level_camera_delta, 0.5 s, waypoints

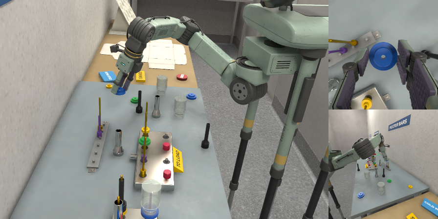R -127 550 1181, -31 94 17, 47 0 88, 45. Base. Camera 715, 3 47 88, 100 -7 0

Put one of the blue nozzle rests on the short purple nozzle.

R552501315499454501491
